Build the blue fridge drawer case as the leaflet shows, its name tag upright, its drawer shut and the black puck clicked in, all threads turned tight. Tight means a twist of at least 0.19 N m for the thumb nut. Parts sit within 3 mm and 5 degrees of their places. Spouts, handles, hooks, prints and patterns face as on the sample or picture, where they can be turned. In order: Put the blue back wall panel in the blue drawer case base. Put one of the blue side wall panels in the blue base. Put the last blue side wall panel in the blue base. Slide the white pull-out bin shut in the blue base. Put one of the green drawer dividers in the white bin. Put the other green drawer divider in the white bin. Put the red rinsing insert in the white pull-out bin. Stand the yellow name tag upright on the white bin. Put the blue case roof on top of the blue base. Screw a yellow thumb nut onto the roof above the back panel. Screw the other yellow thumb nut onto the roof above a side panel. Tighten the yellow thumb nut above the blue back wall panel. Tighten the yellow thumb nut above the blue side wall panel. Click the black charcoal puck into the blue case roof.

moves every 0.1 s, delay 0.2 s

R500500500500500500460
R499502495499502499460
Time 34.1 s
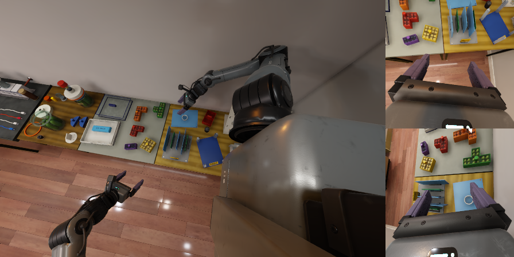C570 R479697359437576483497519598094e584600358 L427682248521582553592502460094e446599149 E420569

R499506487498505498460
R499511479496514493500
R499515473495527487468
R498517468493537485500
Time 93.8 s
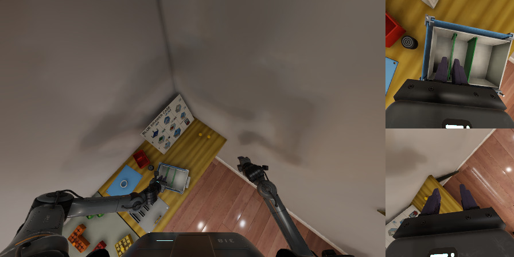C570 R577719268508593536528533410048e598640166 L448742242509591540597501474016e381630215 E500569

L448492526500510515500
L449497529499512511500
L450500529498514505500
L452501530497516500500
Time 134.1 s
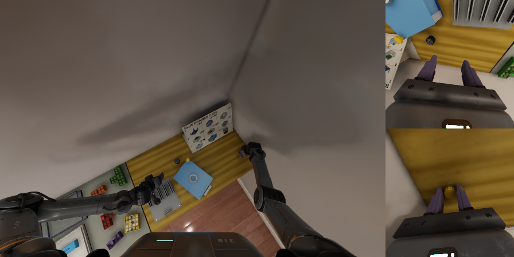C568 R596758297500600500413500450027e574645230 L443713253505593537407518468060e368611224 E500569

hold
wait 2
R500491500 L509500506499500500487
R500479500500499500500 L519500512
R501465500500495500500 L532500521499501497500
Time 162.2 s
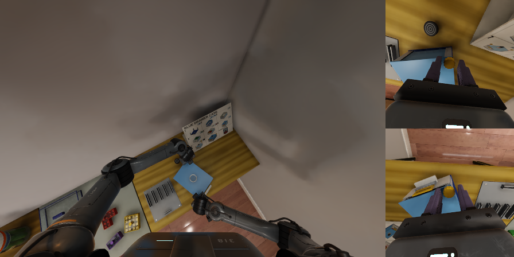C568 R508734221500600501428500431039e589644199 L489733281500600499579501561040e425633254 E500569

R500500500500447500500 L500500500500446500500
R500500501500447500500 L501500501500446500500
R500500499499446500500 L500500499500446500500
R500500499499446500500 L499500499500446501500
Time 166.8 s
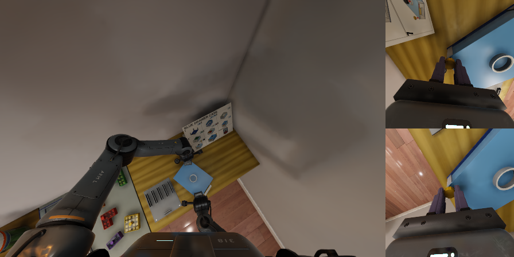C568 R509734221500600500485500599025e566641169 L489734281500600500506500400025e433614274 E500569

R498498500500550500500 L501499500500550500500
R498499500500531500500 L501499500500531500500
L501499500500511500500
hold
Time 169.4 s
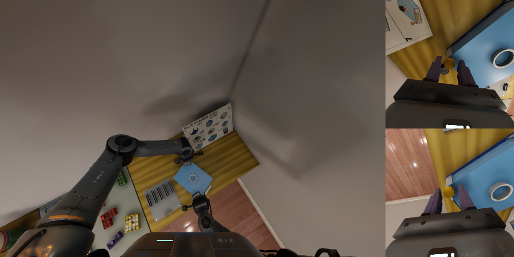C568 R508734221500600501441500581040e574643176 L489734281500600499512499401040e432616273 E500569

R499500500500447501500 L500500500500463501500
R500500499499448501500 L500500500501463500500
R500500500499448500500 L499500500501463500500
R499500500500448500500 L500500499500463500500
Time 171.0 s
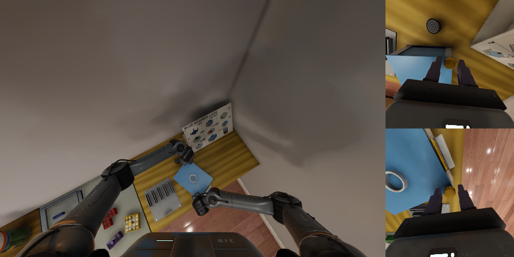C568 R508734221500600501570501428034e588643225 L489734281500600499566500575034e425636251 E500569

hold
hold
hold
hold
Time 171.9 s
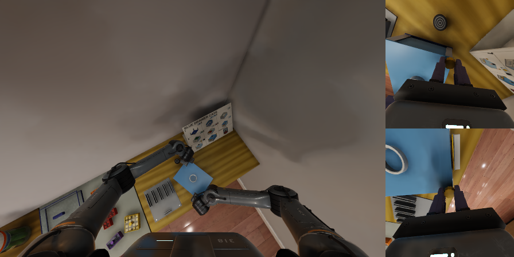C568 R508734221500600500584500446024e587642230 L489734281500600500552501585024e425637248 E500569

R499500501500553500500 L501500500500535500500
R499500501500553500500 L501500500500535500500
R499500501500552500500 L501500500500536500500
R499500501500552500500 L501500500500536499500
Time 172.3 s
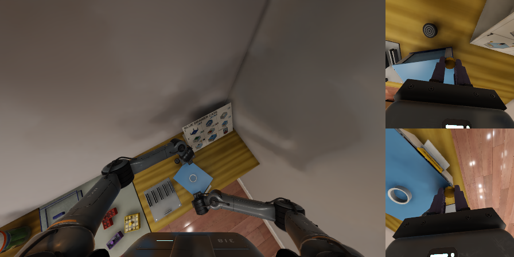C568 R508734221500600500527500404025e590644217 L489734281499600500586501550024e425634254 E500569

R499500501500553500500 L501500500500535499500
R499499501500553500500 L501500500500535500500
R499499501500552500500e496501478 L501500500500535500500
R499499501500552500500 L501500500499535500500
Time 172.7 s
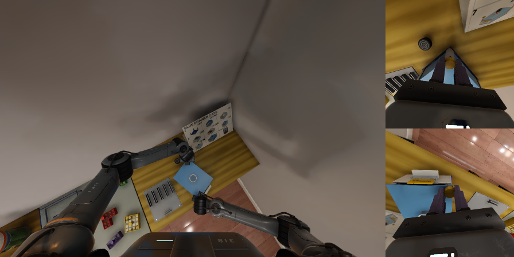C568 R508734220500600500458500409025e590644204 L489734281499600500600501504024e426629260 E500569

R499499501500552500500 L501499500499535500500
R499499501500552500500 L501499500500535499500
R499499501500552500500 L501499500500536499500
R500499501500543500500 L501499500500530499500
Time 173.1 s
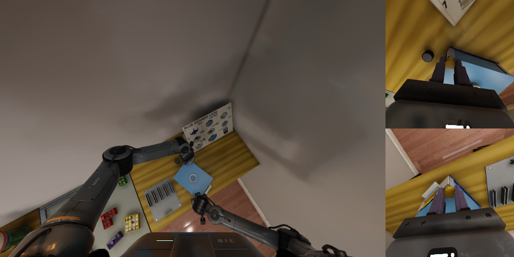C568 R508734220500600500403500477025e588644194 L489733281499600500584500446024e428624265 E500569

R500499501500528500500 L501499500499520500500
R500499501500519500500 L501499500499514500500
R501500500500494500500 L500500500500496500500
hold
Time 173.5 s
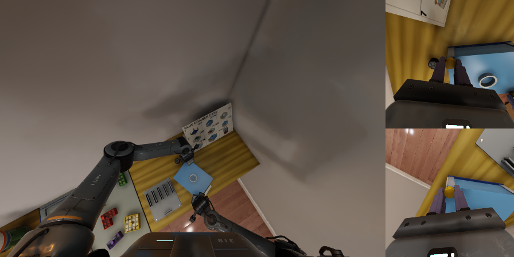C568 R508734220500600500406500533025e582644185 L489733281499600500558500419024e429621269 E500569

hold
R500500500
hold
hold
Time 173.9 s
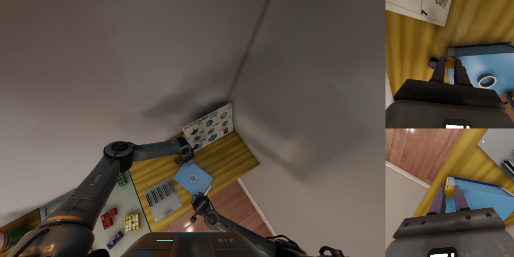C568 R508734220500600500403500525025e583644185 L489734281499600500562500421024e429621269 E500569

R500500500500521500500
R500500500500543500500
R500500500500551500500
R500500500500552500500e474496475
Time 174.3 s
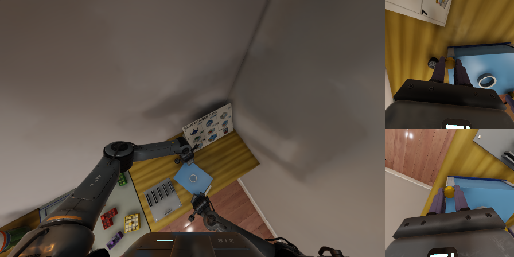C568 R508734220500600500407500537025e581644183 L489734281499600500562500422024e429621269 E500569

R499500500500552500500
R500500500500500500500 L500500500500500500500
hold
hold
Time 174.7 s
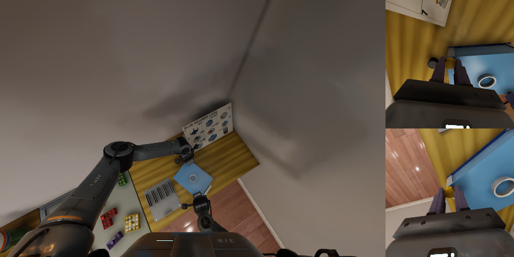C568 R508734220500600500459500591025e570642172 L489733281499600500562500422024e429621269 E500569

hold
hold
R500500500500501500500 L500500500500503500500
R500500500500513500500 L500500500500515500500
R500500500500525500500 L500500500500526500500
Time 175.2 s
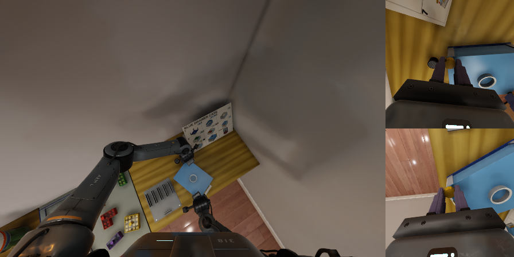C568 R508734220500600500444500583025e573643174 L489733281499600500563500422024e429621269 E500569

R500500500500520500500 L500500500500520500500
R500500500500509500500 L500500500500509500500
hold
hold
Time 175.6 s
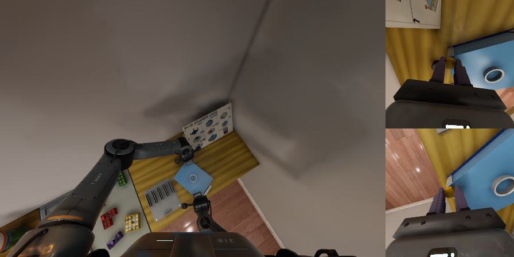C568 R508734220500600500463500593025e569642171 L489734281500600500543500410024e430619271 E500569

hold
R501500500500501500515 L499500500500502500515
hold
hold
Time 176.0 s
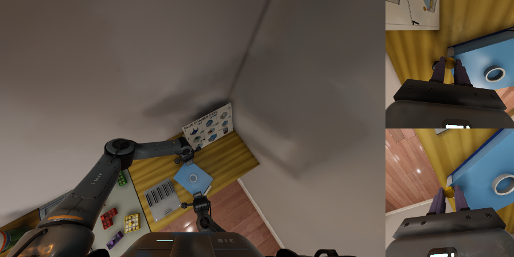C568 R508734220500600500465500594025e568642170 L489733281500600500541500409024e430619271 E500569

hold
hold
R500500500
hold
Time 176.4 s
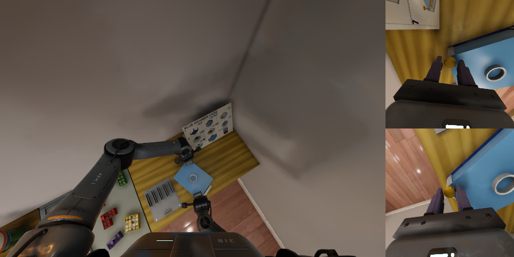C568 R508734220500600500465500594039e568642170 L489734281500600500540500408039e430619271 E500569

R500500500
hold
hold
hold
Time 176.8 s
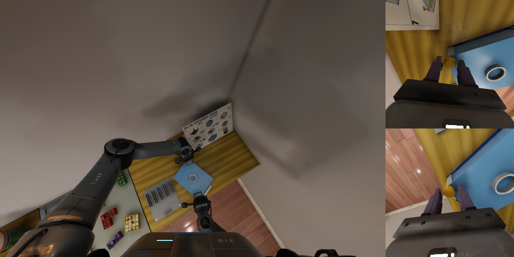C568 R508734220500600500466500594040e568642170 L489733281500600500540500408039e430619271 E500569

R500489500e509502506 L500491500
R501477501501499500500 L499480500
R509467505504493503500 L492470501500499501500
R518462508508485505520 L482467501500498501522
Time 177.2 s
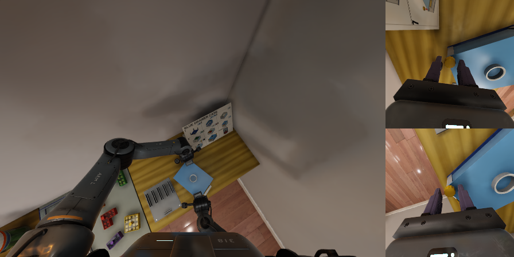C568 R508732220500600500466500594040e570642171 L489732281500600500540500408039e429618271 E500569

R531471513512479506500 L471480500499497500500
R539483518515475508500 L460495501499497500500
R547491519516472504500e550461477 L462515500500496500500
R553496520517471498500e551466498 L471535501500496500500
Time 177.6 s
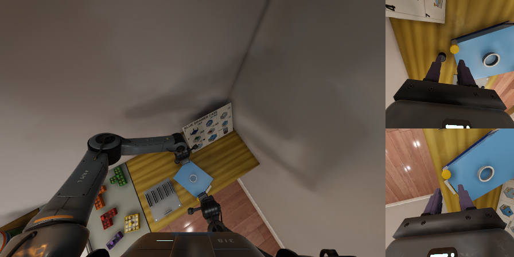C569 R522718223492599511449487585040e593637168 L488720281499600500541501409039e425612274 E500569

R555500521516473491500 L482546501499496500500
R554503520513475485500 L492548500500496500500
R543507516509482487500 L497540500
R529511511505490493500 L499529500500499500500
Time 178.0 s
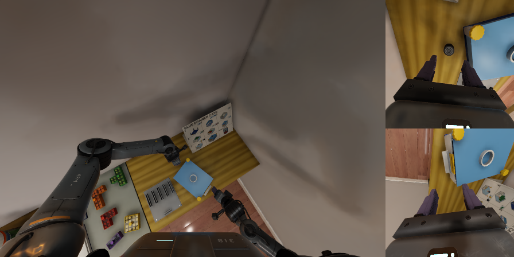C568 R539715233486595529418472550060e609622168 L468733282499600499548500412061e412616269 E500569

R515509506503495497500 L500516500
R505504502 L500506500
L499501500
hold
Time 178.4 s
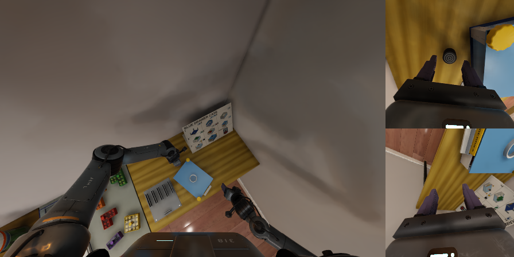C568 R553719239492593537407480530060e617619173 L468747282499600499550500413061e419622265 E500569

hold
L500505500
L500512501501499499500
L501517500
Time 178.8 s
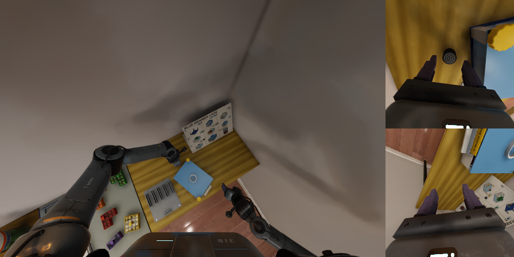C568 R553719239492593537407480530060e617619173 L468747282499600499550500413061e419622265 E500569

L500518499500500500460
L500514500500500500460
L500507500500500500460
L499503500
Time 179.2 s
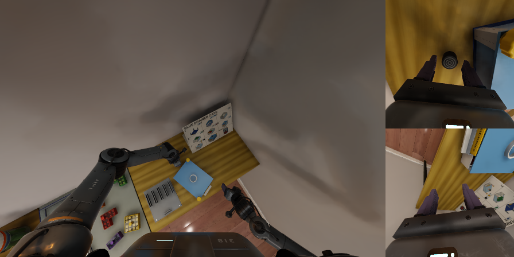C568 R552719239492593537407480530060e617619173 L468754282500600500551500414061e423626263 E500569

hold
L501500500501500500460
L500500500501500500462
L500500500
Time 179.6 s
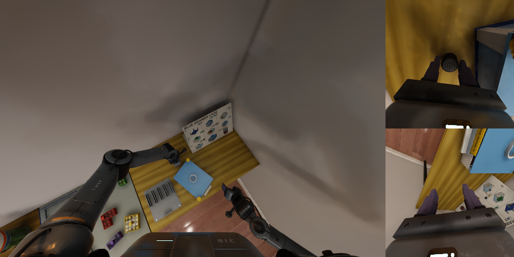C568 R553719239492593537407480530060e617619173 L467756282500600500551500414038e425627262 E500569

hold
hold
L500491500
L500481500
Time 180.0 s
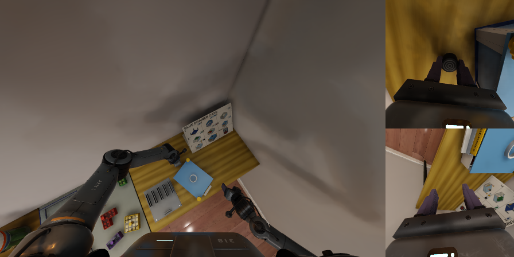C568 R552719239492593537407480530060e617619173 L468756282500600501551501414036e425627262 E500569

L499468501500498500500
L500458500501496498500
L502450501505494496500
L504447499507491494500
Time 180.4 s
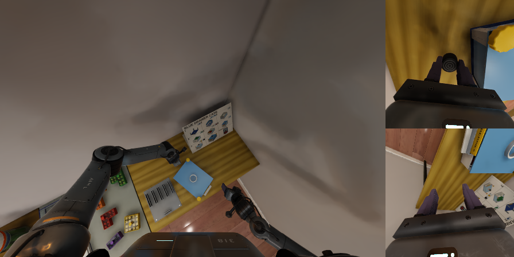C568 R553719239492593537407480530060e617619173 L468745282501600501552501415036e418623265 E500569

L512449491506490493500
L520455482504490495500
L529469472501490497500
L536482464499489499500
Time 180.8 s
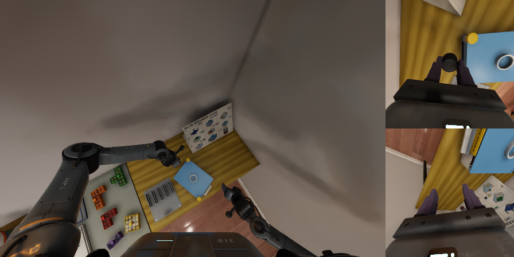C568 R552719239492593537407480530060e617619173 L471722279509599511563503423036e402614265 E500569

L538493459495489503500
L538500458491490505500
L535507461492491505500
L530512466494493505500
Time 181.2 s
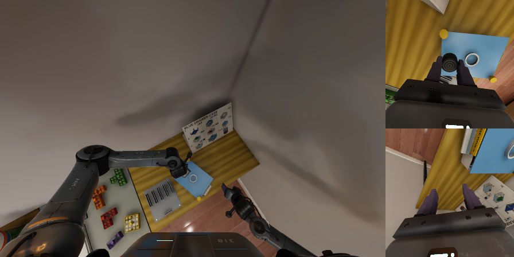C568 R552719239492593537407480530060e617619173 L487715264506599508575501434036e409619265 E500569

L520516477496495503500
L510516489
L502511497
hold
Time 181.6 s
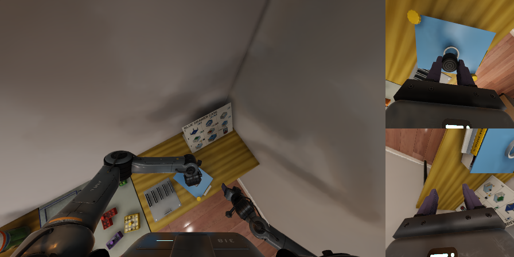C568 R553719239492593537407480530060e617619173 L498721251500600500581500441036e427628261 E500569

hold
hold
L501506500
L502513501500501500500
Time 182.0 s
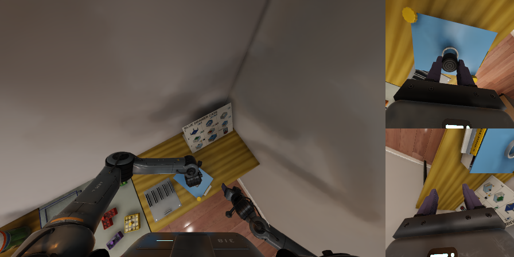C568 R552719239492593537407480530060e617619173 L498723251500600500581500441036e428629260 E500569

L502513500
L500510500
L499507500
L500506501
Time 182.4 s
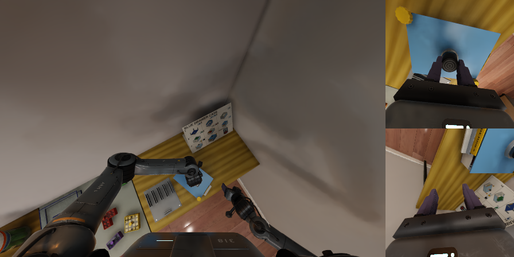C568 R553719239492593537407480530060e617619173 L499727251500600500580500440036e429630260 E500569

L500507500
L500508500
L500508500
L500507500
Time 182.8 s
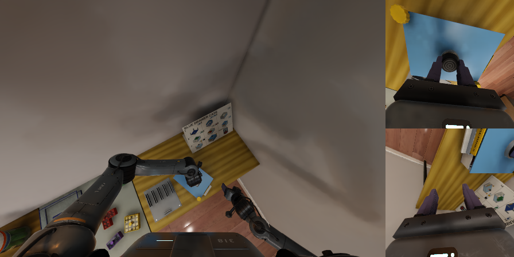C568 R552719239492593537407480530060e617619173 L499731251500600500580500440036e430630259 E500569

L500506500
L500507501
hold
hold
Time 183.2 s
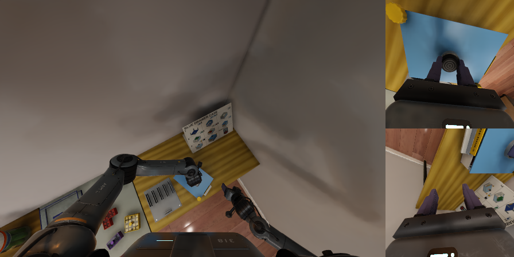C568 R552719239492593537407480530060e617619173 L499732251500600500580500440036e430631259 E500569

hold
hold
L500503501
L500499501
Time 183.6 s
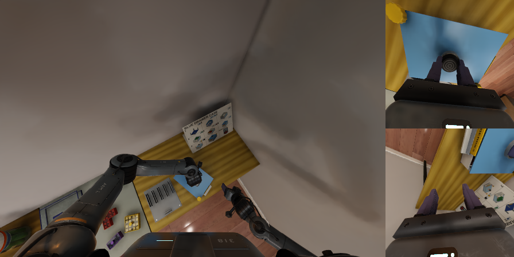C568 R552719239492593537407480530060e617619173 L499732251500600500580500440036e430631259 E500569

L500498501
hold
hold
L500500500
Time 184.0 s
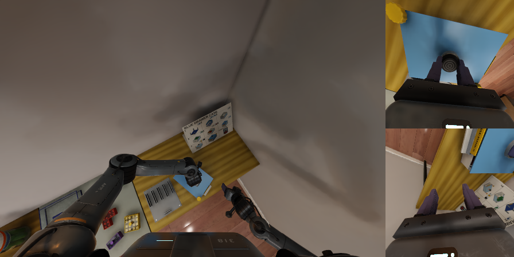C569 R558719237492593537407480531060e622619171 L505733250500600500580500439036e436631258 E500569

hold
hold
hold
L500500500500500500515
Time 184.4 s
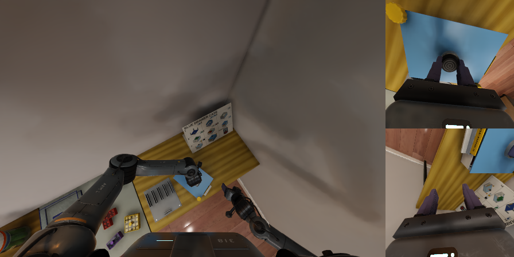C568 R553719239492593537407480530060e617619173 L499732251500600500580500440036e430631259 E500569

hold
hold
hold
hold
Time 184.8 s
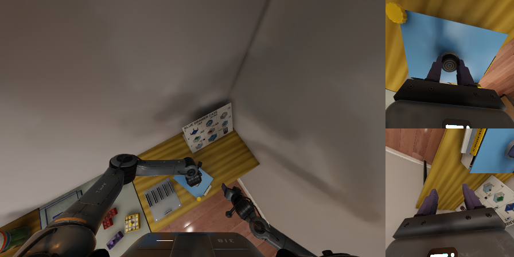C568 R552719239492593537407480530060e617619173 L499732251500600500580500440036e430631259 E500569

hold
L500499500
L500490501
L499478501
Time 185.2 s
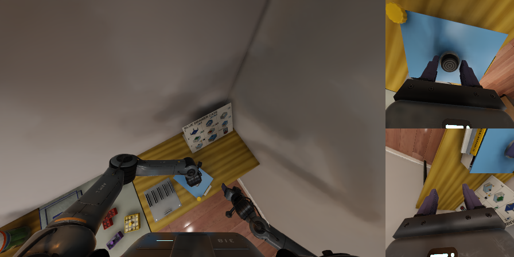C568 R552719239492593537407480530060e617619173 L499732251500600500580500440051e430631259 E500569

L492467505505500496500
L483460510510500492503
L471469513512500490500
L466484517512500489500
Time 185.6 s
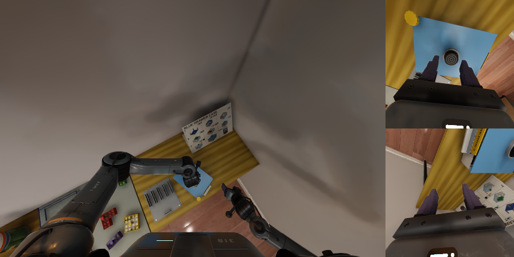C568 R553719239492593537407480530060e617619173 L497721252505600505580500440051e425628261 E500569

L461492518512500490500
L455495520512500491500
L452499520510500492500
L460502517507500494500e463479485
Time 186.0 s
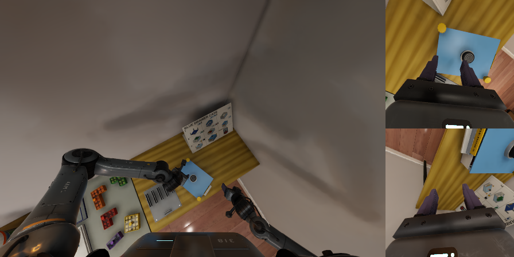C568 R552719239492593537407480530060e617619173 L481714260519595523580499440054e399617261 E500569

L474504512505500496500e475493481
L487504505e487499487
hold
hold
